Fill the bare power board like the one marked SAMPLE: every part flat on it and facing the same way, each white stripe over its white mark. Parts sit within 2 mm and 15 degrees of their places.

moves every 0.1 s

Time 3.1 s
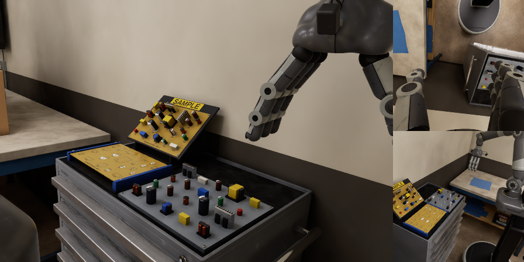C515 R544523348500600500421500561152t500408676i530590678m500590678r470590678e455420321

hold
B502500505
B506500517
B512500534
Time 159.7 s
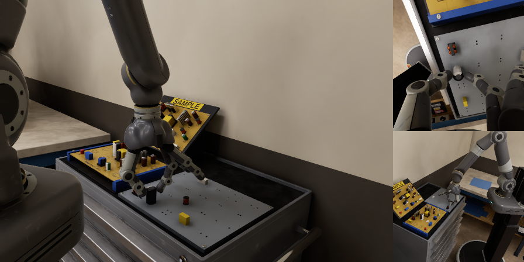C515 R477581424505600503586494550024t500475676i530621660m500522678r470624657e447428375

Rt500505500m500496500
Rt500501500m500499500
Rt500503499i500502498m500494498r500498502
Rt500506497i500499501m500489496r500493506
R500499500t500508497i500495504m500487495
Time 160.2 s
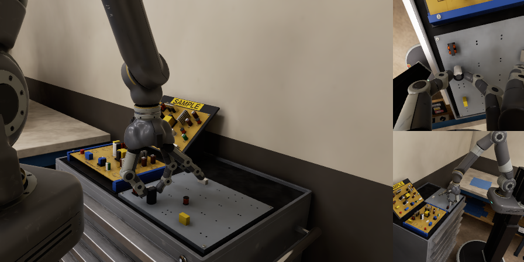C515 R477581424505600503586494550021t500477676i530620662m500521678r470623659e447428375

R500493500i500493506r500492506
R499486501500499500500t500508497i500492506m500487495r500492506
R495478506500495500500i500493505m500487496r500492506
R489473514500490500500r500492505
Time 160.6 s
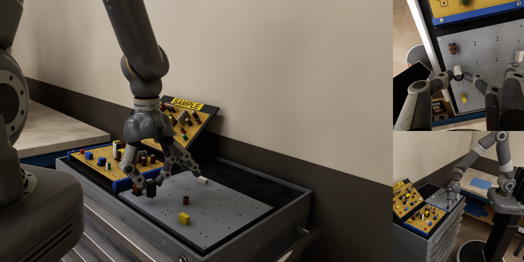C515 R476575425505600504585493553019t500478675i530610669m500520677r470613666e445426370

R479474525500482500500i500499501r500492505
R472479534499474500500r500492505
R466487542499469500500i500501499r500492505
R463495547500466500500r500492505
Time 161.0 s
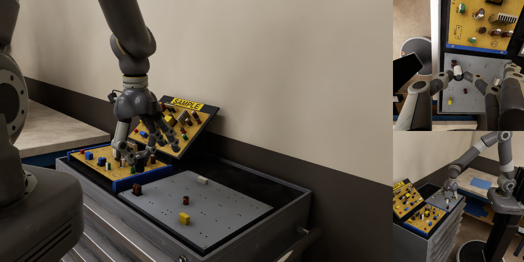C515 R465565440504600505560494580019t500478675i530608670m500520678r470603672e442426370

R462500548500465500500
R462500547500465500500i500497502
R462500547500464501500
R462500547500465501500
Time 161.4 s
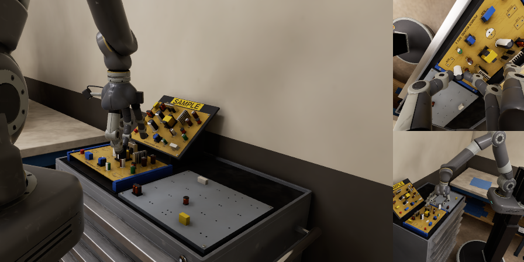C515 R448565461501600505509495599019t500478675i530606672m500520678r470598676e442432382

R463501547501466501500
R464502545501467500500
R470508537501472500500
R478515528501479501500
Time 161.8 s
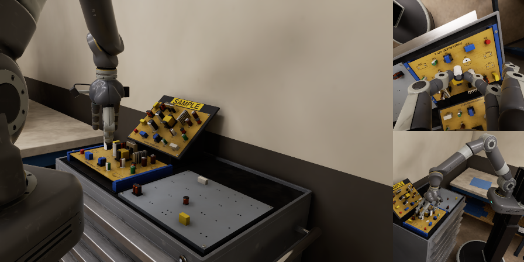C515 R434567481498600505461495592019t500478675i530604672m500520678r470598676e442443396

R487517517501487501500
R494514508501494500500
R498507502
hold
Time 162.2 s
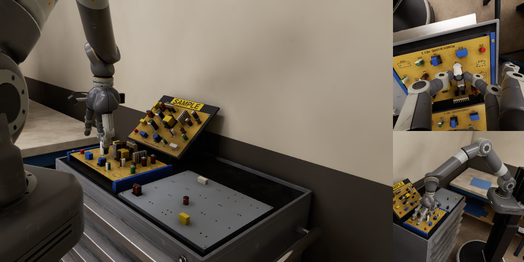C515 R430573486497600505450495586019t500478675i530604673m500520678r470598676e442449401

R501500500
hold
hold
R500501499501500501500
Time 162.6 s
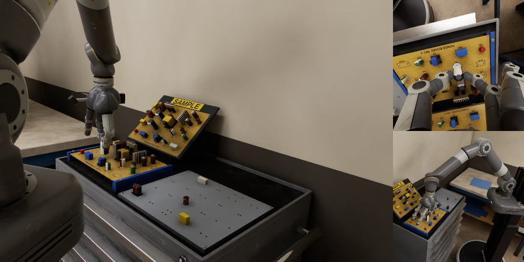C515 R430573486497600505450494586019t500478675i530604673m500520678r470598676e442449401

R500503499501500502500
R501504499
R501505499
R500505500
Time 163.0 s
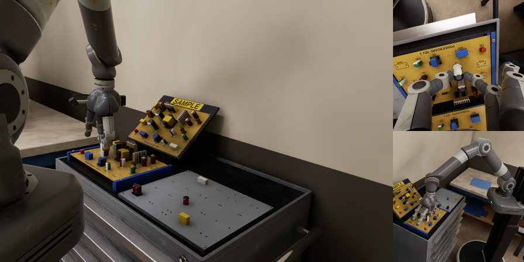C515 R430575486495600506450493586019t500478675i530604673m500520678r470598676e443449401

R500504500
R500504500
R500504500
hold
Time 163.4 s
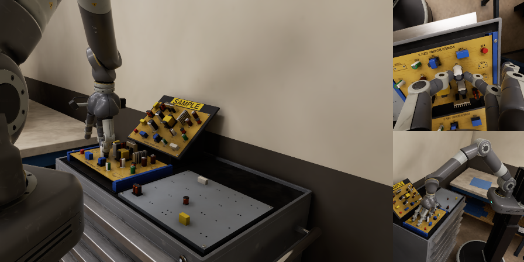C515 R430576486495600506450493586019t500478675i530604673m500520678r470598676e443450402

hold
Rt500506498i500501499m500490497r500500499
Rt500502499i500501500m500497499r500500499
Rt500499500m500501500r500501500
Rt500498500m500502500r500501500
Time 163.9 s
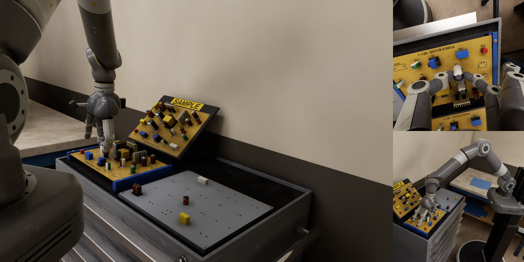C515 R430576486495600506450492586022t500477675i530605672m500522678r470599675e443450402

Rt500497500i500499501m500503500
R500501500t500496500m500504500
Rm500503500
Rt500497500i500507495r500512493
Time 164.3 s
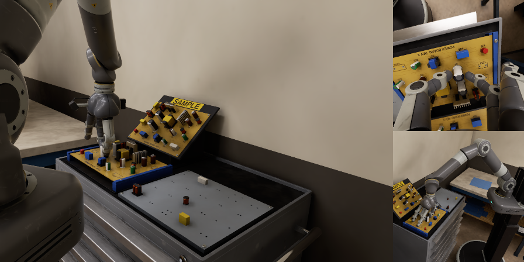C515 R430577486495600506450493586029t500473675i530605672m500525678r470598675e443450402

R500499500i500507495m500501500r500516490
R501494500i500514490m500501500r500516490
R502488499r500514490
R507483494500499500500i500510492r500512491
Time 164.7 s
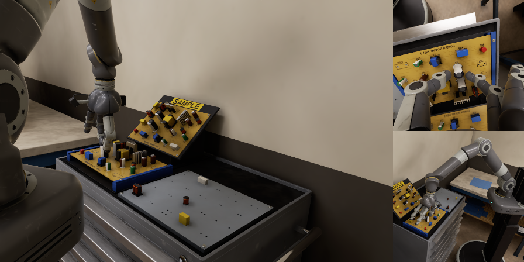C515 R431573486495600506450492586031t500472676i530618663m500526678r470618663e443449401

R514483488500498500500
R525488479500497500500i500505496r500505496
R535495471499497500500i500505496r500502498
R542499465499496500500i500504496
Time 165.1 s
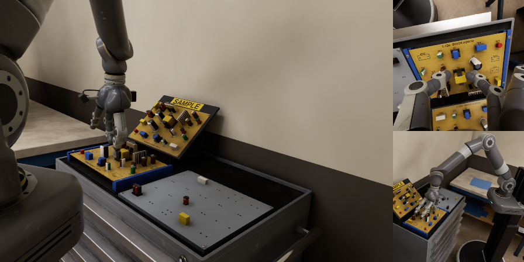C515 R443569475495600506446493584031t500472676i530623659m500526678r470624658e448441393

R546500461500495500500
R547500460500495500500i500503497
R547500460499495500500
R547500461499495500500
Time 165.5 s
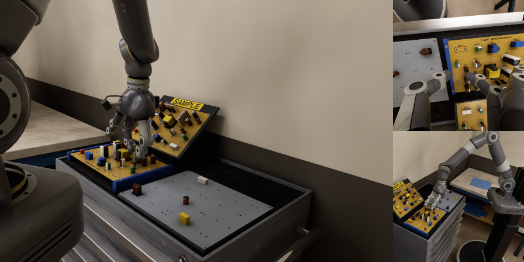C515 R463569456495600506439492579032t500472676i530622660m500526678r470624657e457434381

R547500461499495500500
R547500461499496499500i500504496
R547500461499496499500
R546503461499495500500
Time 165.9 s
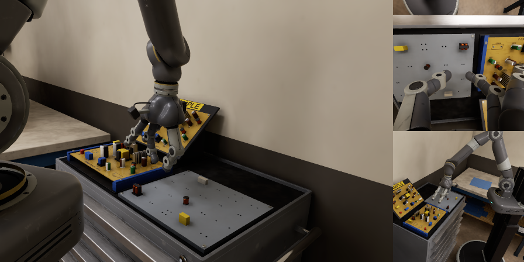C515 R483569438495600506434492574032t500472676i530622659m500526678r470624657e464430370

R544507463500495500500i500503498
R537515469500496499500
R528521476499497499500
R517521485
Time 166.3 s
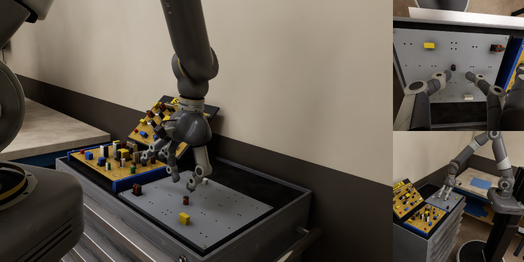C515 R497576425495600505429493570032t500472676i530624657m500526678r470624657e472431365

R508516493
R503508497
hold
hold
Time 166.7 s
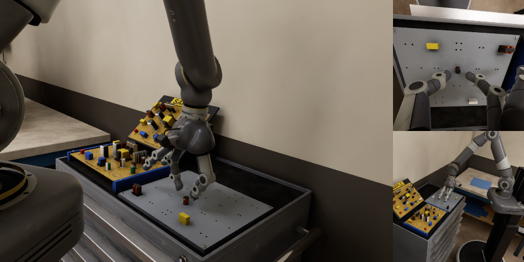C515 R498579424495600505429493570032t500472676i530625657m500526678r470624657e475432366

R500503500t500503500m500496500
R500506500t500504500m500495500
R500509500
R500510500i500499501m500496499r500499501
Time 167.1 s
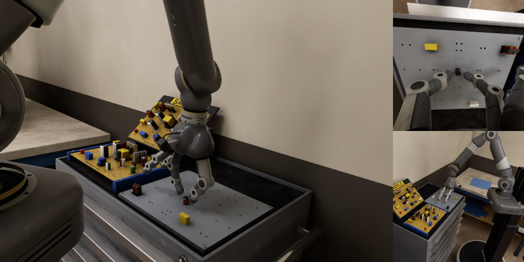C515 R498583424495600505429493571024t500475675i530625657m500522678r470624657e476434368

R500509500t500502500i500501500m500499500r500500499
R500507500i500499501m500496499r500499501
Ri500500499m500501500r500501499
hold
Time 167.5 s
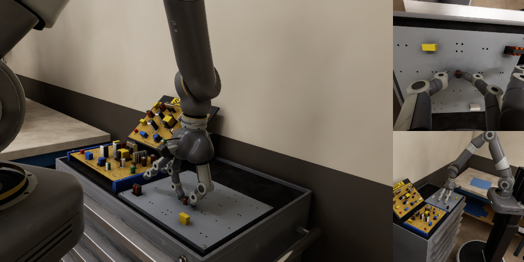C515 R498585424495600505429493571021t500476675i530621660m500520677r470624657e477435370

Ri500504497m500502501
Ri500503497
Rt500503500i500504497m500497500
Rt500504500m500495500
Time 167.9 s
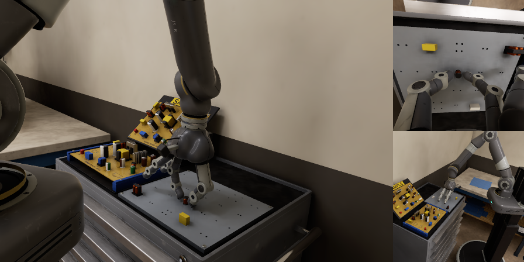C515 R498585424495600505429493570020t500477675i530625657m500520678r470625657e477435370

Rm500495500
Rt500504500m500495500
Rt500504500m500495500
Rm500498500
Rt500501499i500500499m500495498r500499501
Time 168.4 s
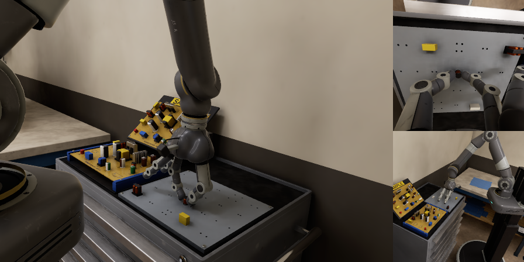C515 R498585424495600505429493570012t500481676i530624658m500516679r470625657e477435370

Rt500504498i500497502m500490496r500494505
Rt500507497i500493505m500486494r500493506
R500495500i500493506m500488495r500492506
R499488501500499500500t500508497i500495504m500488495r500492506
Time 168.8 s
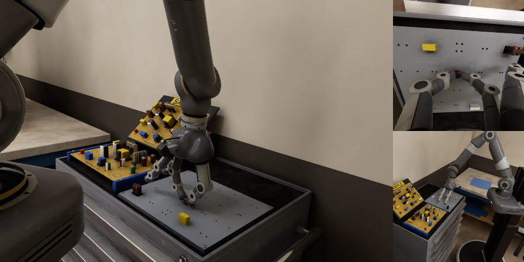C515 R498584424495600505429493571010t500481675i530613667m500514678r470618662e476435369

R497481504500496500500i500497502r500492506
R494479509500491500500i500497502r500492505
R490483518500483500500t500508497i500497502r500492505
R485490525500475500500i500497502r500492505
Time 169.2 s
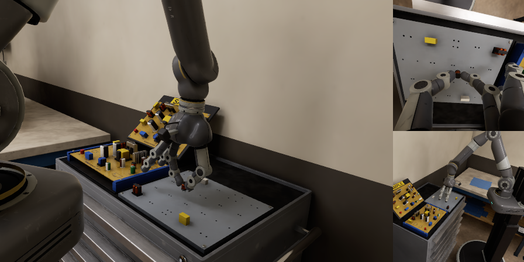C515 R496576428495600504420493559010t500481675i530610669m500514678r470608669e474432367

R481495532500469500500i500497502r500492505
R479499536499465500500r500492505
R478500537500464500500r500492504
R478500537500464500500
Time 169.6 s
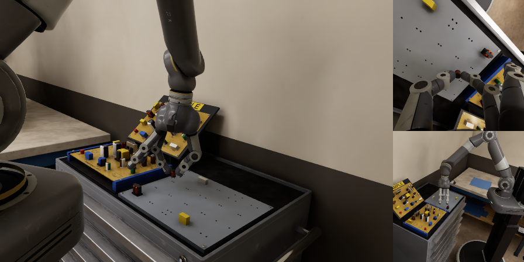C515 R487575444493600501401493512010t500481675i530607671m500514678r470599675e476437374

R478500537500464500500
R477500537501464500500r500498501
R478500536501465500500
R479500534501467499500
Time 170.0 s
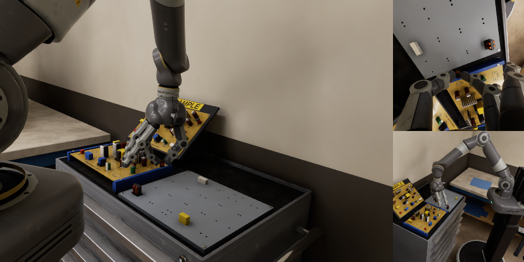C515 R478575460494600497410493457010t500481675i530607671m500514678r470595676e478445384

R483502528501473499500
R487504521500480500500
R493505512500488500500
R497506506501494500500
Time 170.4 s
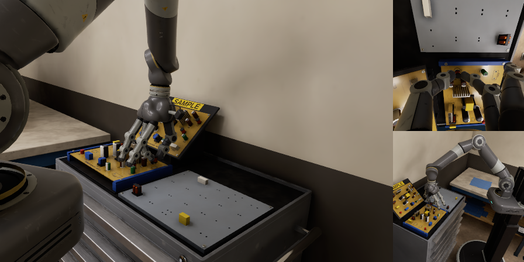C515 R473576470496600495428493431010t500481675i530607671m500514678r470595676e478452392

hold
R499501500
R500500500
hold
hold
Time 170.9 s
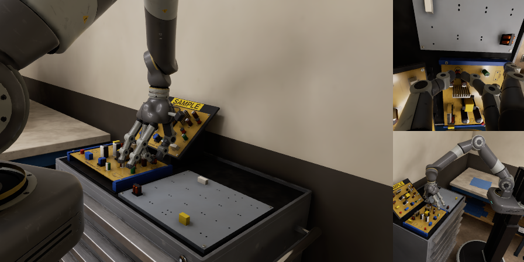C515 R473577471496600496429494430010t500481675i530607671m500514678r470595676e478452392

R500501499
R499503499
R499504499
R500505500
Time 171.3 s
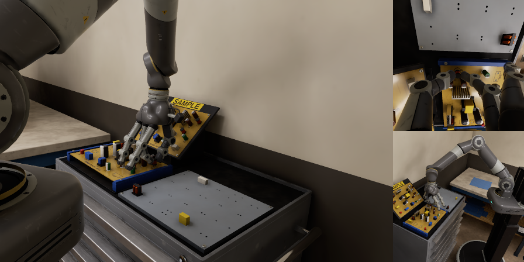C515 R472579470496600496429494430010t500481675i530607671m500514678r470595676e478453392

R500505500
R500504500
R500504500
R500504500
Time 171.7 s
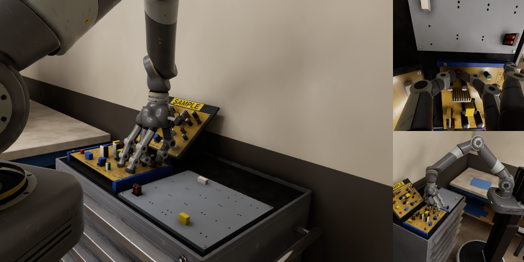C515 R472581470496600496429494430010t500481675i530607671m500514678r470595676e478454393

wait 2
Rt500506498m500491497
R501502500t500502499m500497499
Rt500499500m500501500
Rt500498500m500502500
R500501500t500496500m500503500
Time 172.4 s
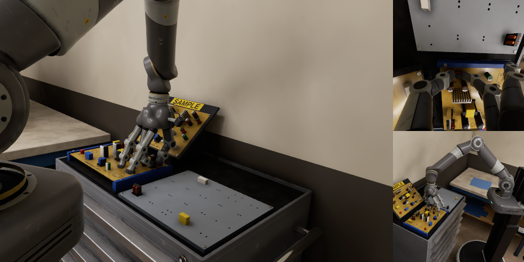C515 R473581470496600496429494430013t500480675i530607671m500517678r470595676e478454393

Rt500496500m500503500
Rt500496500
Rt500497500
R500499500
R501494499t500498500
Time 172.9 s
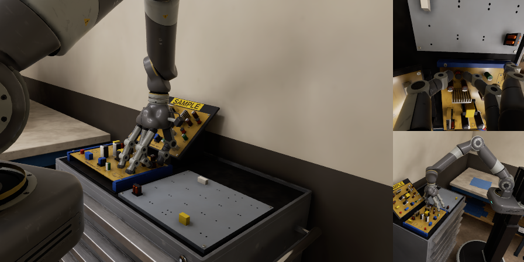C515 R472581470496600496429494430020t500476675i530607671m500519678r470595676e478454393

R502489499t500500501i500507495m500502500r500512494
R509488497i500510493r500518490
R518490494i500514490m500502500r500518489
R532494489501500499500i500509493r500515490
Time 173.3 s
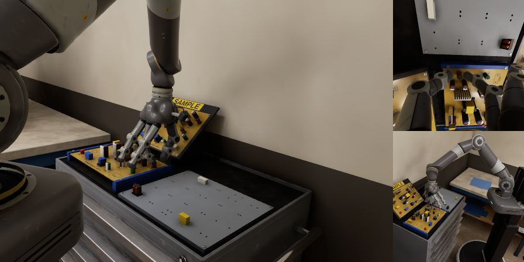C515 R476577469496600496429494430022t500476676i530616664m500521678r470610668e479451390

R545497485i500506495m500501500r500513490
R553499482502499498500i500505496r500509492
R555501482i500504496
R548504484501500499500r500505496
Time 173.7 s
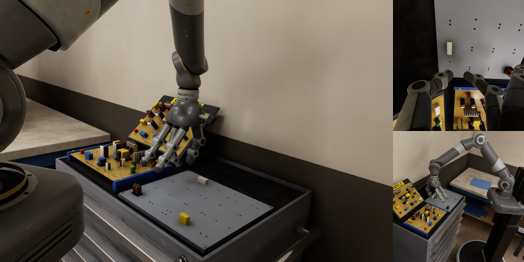C515 R498576461498600498430498429023t500476676i530622660m500522678r470620661e487450382

R537508488501501499500i500504497r500503497
R523511492
R511511496501500499500r500505496
R503507499i500501499r500505496
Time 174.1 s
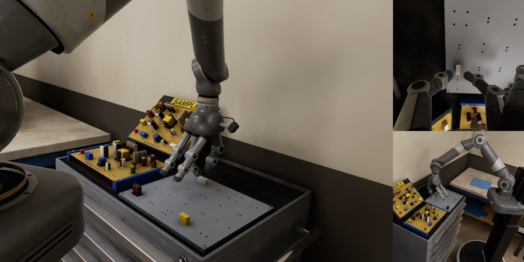C515 R509580457499600500429499429023t500476676i530624657m500522678r470619662e492452380

hold
R500500500r500503497
hold
Rt500501500m500499500
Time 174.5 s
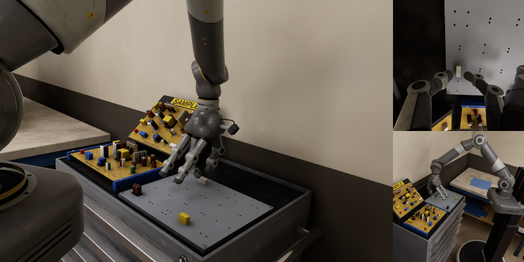C515 R509581457500600500429500429023t500476676i530624657m500522678r470624658e492452380

R500502500t500504499i500498502m500494498r500499501
R500506500500500499500t500501500i500501500m500499500r500501500
R500509500t500503499i500499501m500495499r500499501
R499510500t500500501i500501499m500501501r500500499
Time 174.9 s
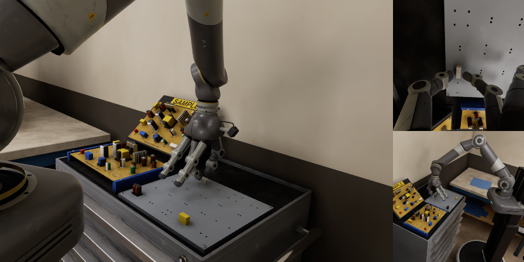C515 R510583456500600500429500429018t500478676i530624657m500519677r470625657e492453381

R500509500
R500507500r500504497
hold
Rt500499500m500501500r500505496
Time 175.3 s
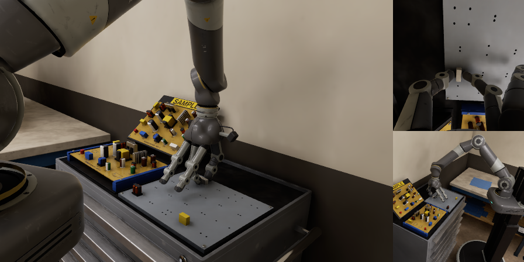C515 R510586457501600500429500429018t500478676i530623659m500519678r470624658e492454382

Rr500501499
hold
R500501500t500505500m500496500
Rm500495500
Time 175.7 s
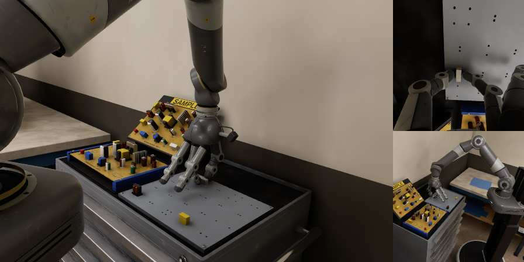C515 R510586457501600500429501429018t500478676i530623659m500519678r470622659e492454382

Rt500506500m500495500
Rt500506500m500495500
Rt500506500m500495500
Rt500502499i500501499m500496499
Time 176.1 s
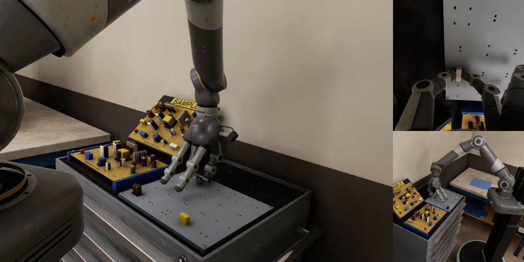C515 R510586457501600500429501429009t500483677i530623659m500515679r470622660e492454382

Rt500505497i500499501m500491496r500500499
Rt500508496i500495504m500487494r500496503
Ri500491507m500487494r500493506
R499495500t500509497i500491507m500487495r500493505
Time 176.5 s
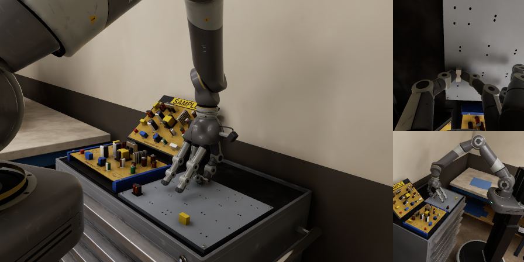C515 R510586457501600500429501429007t500484676i530618663m500514678r470615665e492454382

R498487500i500492506r500495504
R493478499i500492505r500496503
R484473498i500492505r500494504
R471473497i500493504m500486494r500497502
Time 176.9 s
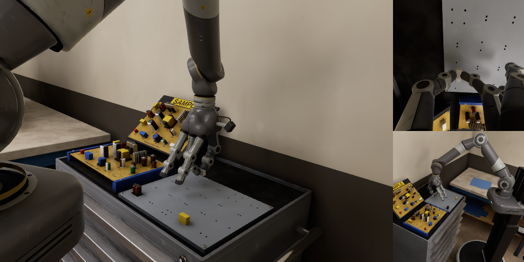C515 R506577456501600500429501429007t500484676i530607670m500514678r470609669e489449379

R458478496499500501500i500493504
R449486495i500494503r500499500
R443494494i500495503
R441498494i500496502r500498501
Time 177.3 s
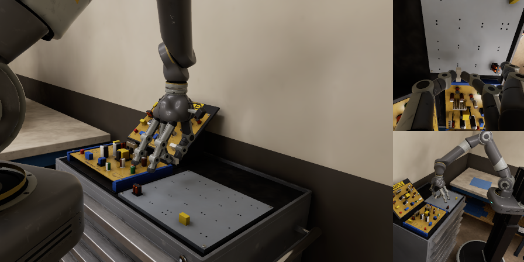C515 R485571455500600500429500429007t500484676i530600674m500514678r470606671e479441377

R441500494i500496502r500495503
R443501494499500501500
R446502494
R455508495
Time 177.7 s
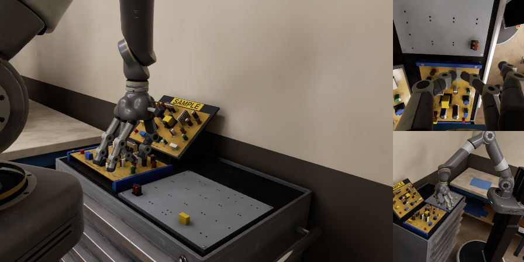C515 R459571453500600499429499429007t500484676i530597676m500514678r470602674e469437380

R466515496
R479517498499500501500
R490514499
R497507500
